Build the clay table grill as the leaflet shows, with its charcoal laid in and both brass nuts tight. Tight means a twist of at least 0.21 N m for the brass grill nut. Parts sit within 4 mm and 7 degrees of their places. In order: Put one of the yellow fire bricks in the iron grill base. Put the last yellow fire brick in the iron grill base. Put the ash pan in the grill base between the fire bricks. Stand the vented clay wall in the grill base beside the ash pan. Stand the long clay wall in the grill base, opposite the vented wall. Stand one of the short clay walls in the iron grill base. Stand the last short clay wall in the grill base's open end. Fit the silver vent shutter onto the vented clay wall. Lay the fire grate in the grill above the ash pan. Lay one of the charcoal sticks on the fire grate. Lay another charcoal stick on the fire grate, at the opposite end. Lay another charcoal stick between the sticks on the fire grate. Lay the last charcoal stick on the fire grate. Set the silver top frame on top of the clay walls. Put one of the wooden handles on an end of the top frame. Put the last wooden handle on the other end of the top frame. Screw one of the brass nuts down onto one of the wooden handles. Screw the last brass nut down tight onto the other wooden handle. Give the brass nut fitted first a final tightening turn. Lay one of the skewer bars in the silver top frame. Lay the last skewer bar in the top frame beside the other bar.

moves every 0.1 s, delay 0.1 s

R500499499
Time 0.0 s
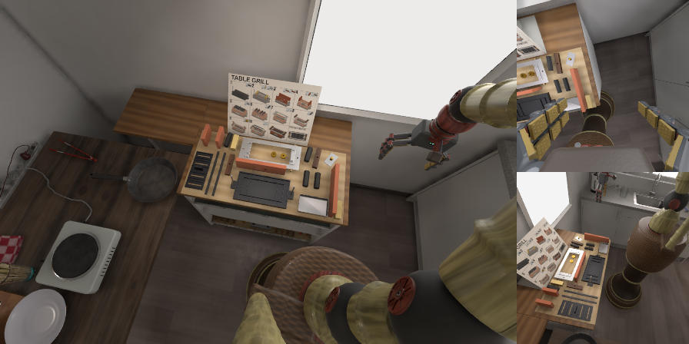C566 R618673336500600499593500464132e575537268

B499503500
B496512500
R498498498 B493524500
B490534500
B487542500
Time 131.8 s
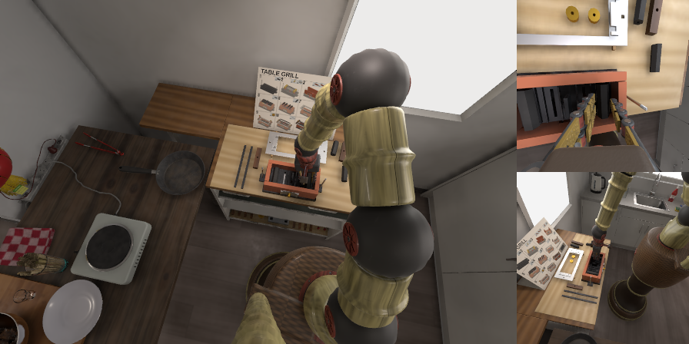C566 R554733346521598496596478482031e544565311

R515462503501500502500
R523469506500500503500
R531480508500500503500
R540495511500500504500
R548505513501500505500
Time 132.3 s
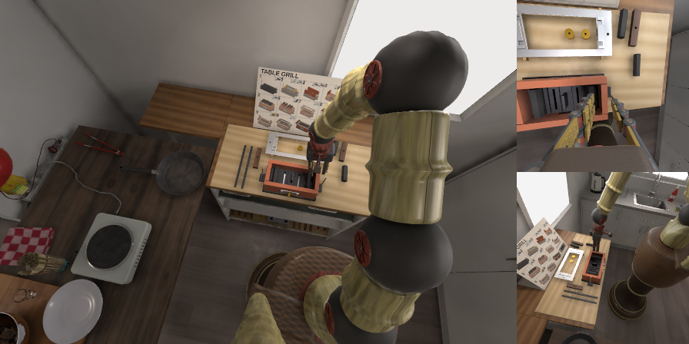C566 R565718350516599497597483482041e555557306

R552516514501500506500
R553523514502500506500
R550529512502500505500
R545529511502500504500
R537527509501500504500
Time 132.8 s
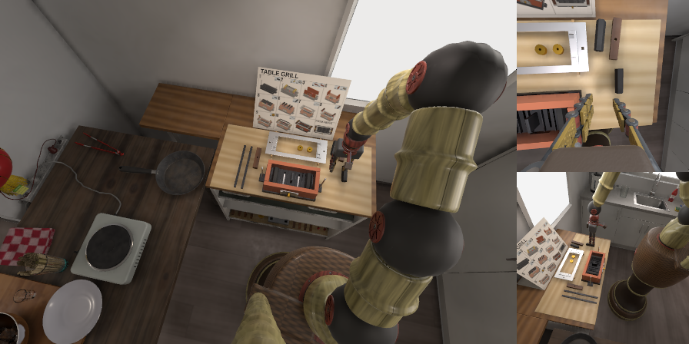C566 R590730357505600498598495481041e576569313

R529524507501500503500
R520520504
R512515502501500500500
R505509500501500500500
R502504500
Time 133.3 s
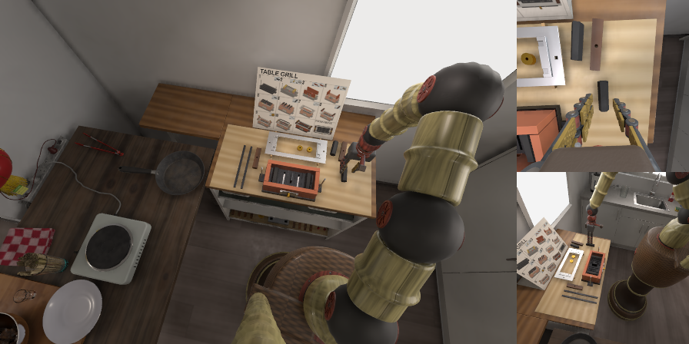C566 R601742361500600499598500481041e584579316

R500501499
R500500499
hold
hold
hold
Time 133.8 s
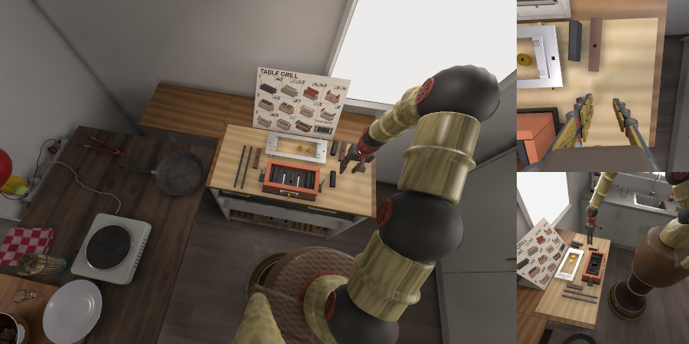C566 R601743361501600499598499481041e585580317

hold
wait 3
R495497497
R488496495
R476494491500499500500
R466492488
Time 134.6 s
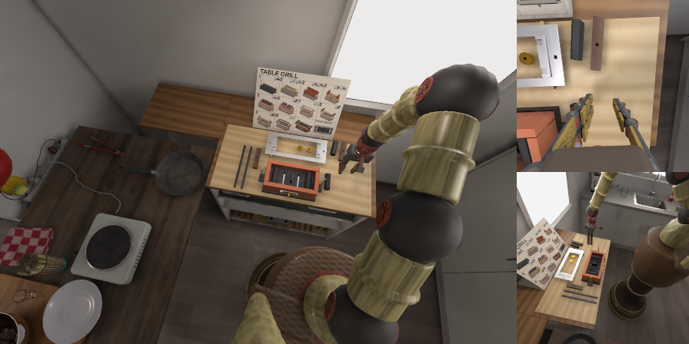C566 R596742359501600499598499482041e581578317

R463493486
R466496487500499501500
R475501491
R485504494
R494504497
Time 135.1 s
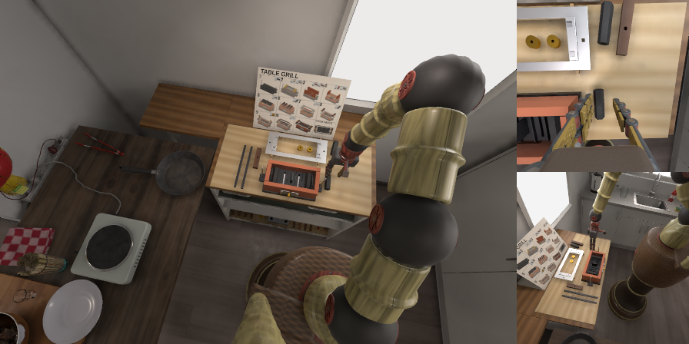C566 R582741355501600499599499483041e573575317

R499503498
hold
R501500498
hold
hold
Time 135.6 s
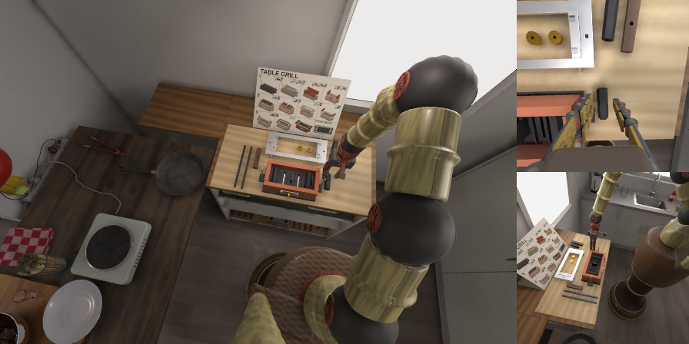C566 R581743354500600499599500483041e573575318

R500499499
hold
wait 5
R500504498501500500500
R500511498
R500517498
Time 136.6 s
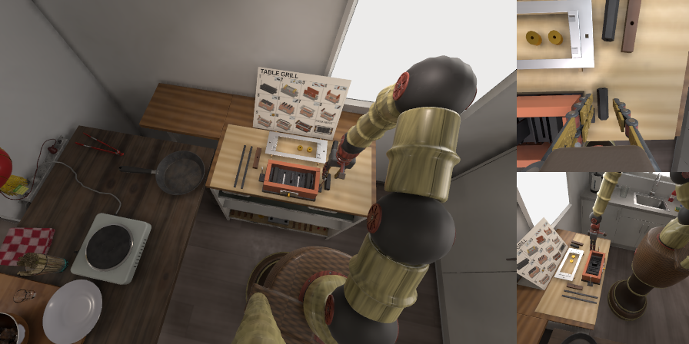C566 R581744354500600500599500483041e573578319

R501518500
R501515499
R501509498500500500460
R500503498
hold
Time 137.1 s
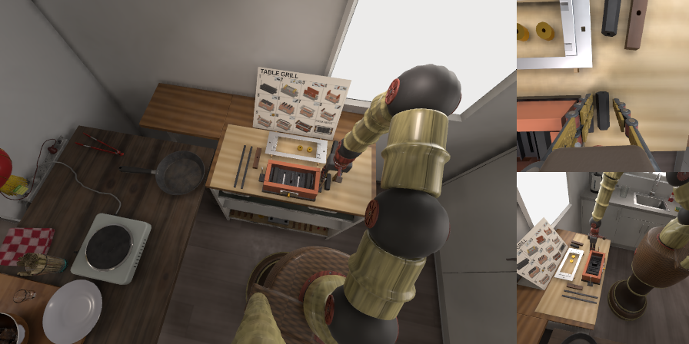C566 R581752354500600499599500483041e574584321

hold
hold
hold
hold
hold
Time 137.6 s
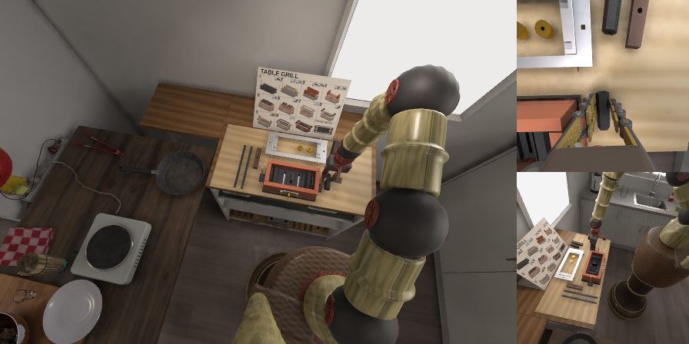C566 R581752354500600499599500483027e574584322

R501497499
R501491499
R500483499
R500468499
R500454499
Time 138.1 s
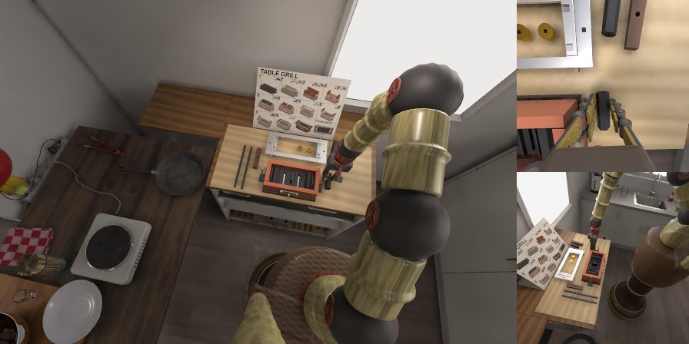C566 R581748354500600500599500483026e573578318

R499443499
R497440498500500501500
R491445498
R484455498500500502500
R476470498500500503500
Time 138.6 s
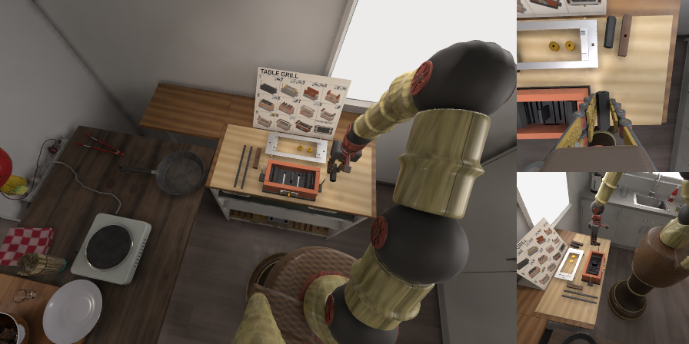C566 R577719354499600501598501483026e567557305

R470483498500500504500
R461500496500501505500
R455512496500501506500
R456522495501500506500
R461526495501500506500
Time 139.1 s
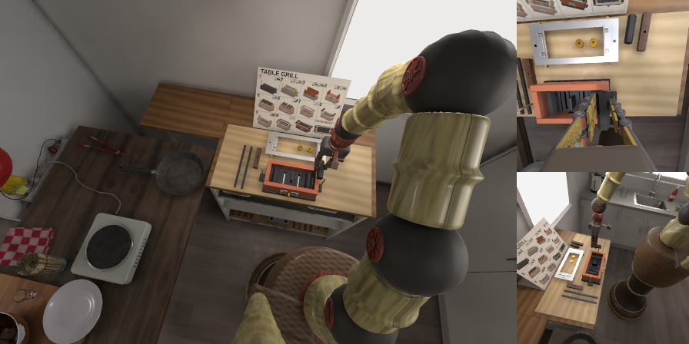C566 R559719353492600501598508482026e559557305

R471526495501501505500
R481522497
R490518497501500502500
R497516498
R500510499
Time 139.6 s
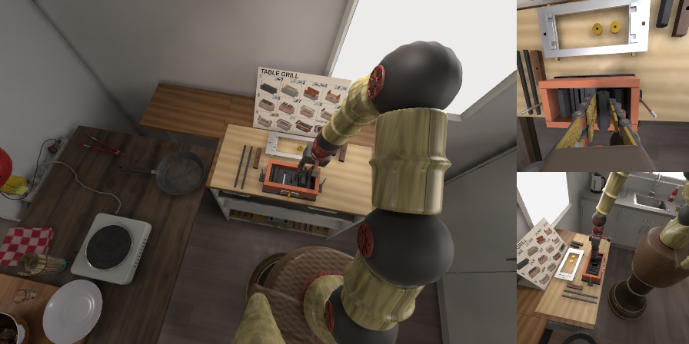C566 R548731351487599502597513481026e556566311

R501506498
R501502499
hold
hold
R500499498
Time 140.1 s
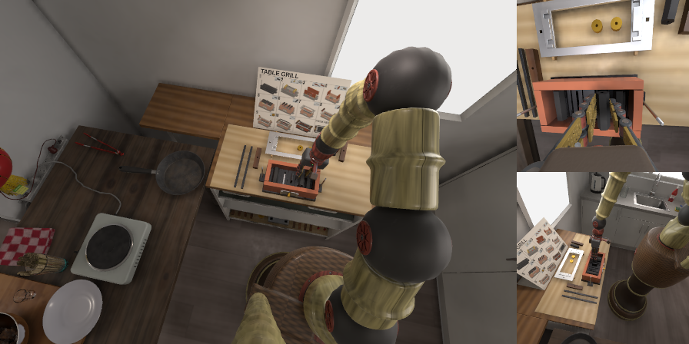C566 R548734351487599502597513481026e556568312

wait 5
R500502499
R499506498
R498509498
R498510499
R499509499
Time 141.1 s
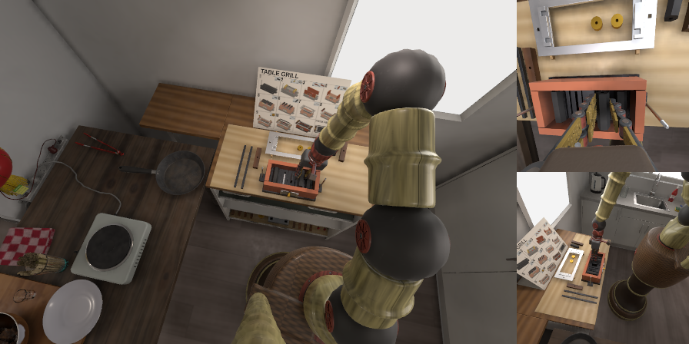C566 R547738351487599502597513481026e555571314

R499507499500500501510
R500503498500500501505
hold
Re499501509
R500499498
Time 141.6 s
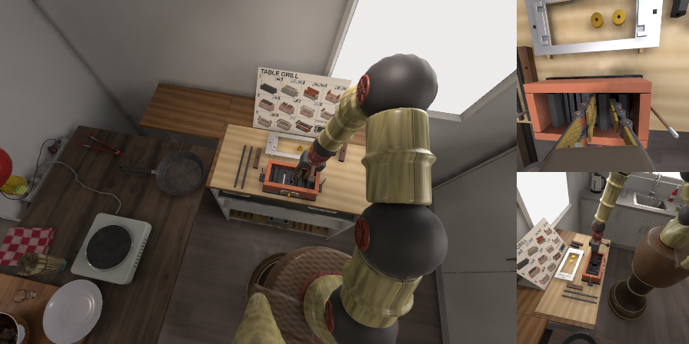C566 R547740352486599502597514481032e555573316

R501492498
R503484498
R505474501
R508470505500501499500
R517472514500501498505
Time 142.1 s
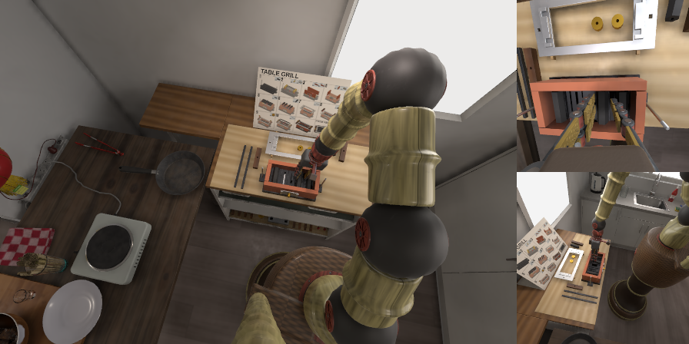C566 R548733352486599502597514481031e556566312

R527480524500502498500
R538490535499503497500
R546499542499504497500
R549506545499505496500
R549511544499505495500
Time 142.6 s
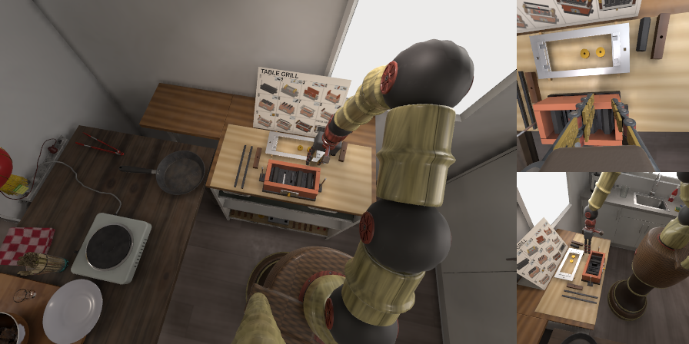C566 R568728371491600501596508475036e565569316

R547515542499504495500
R544517540500504496500
R540518536500504496500
R534518530500503496500
R525515522501502497500
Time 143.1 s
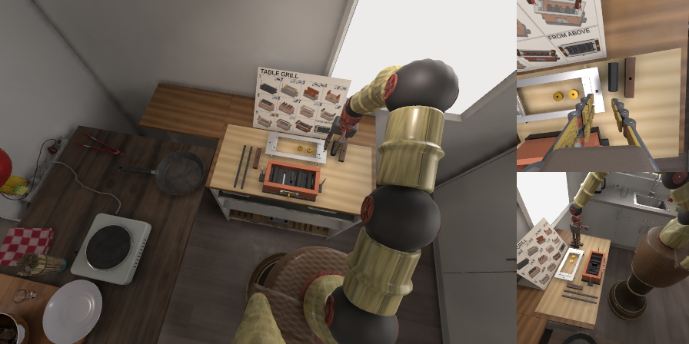C566 R588736389498600499595502469036e575587325

R516512515501501498500
R508508507
R502506501
R500502499
R500501499
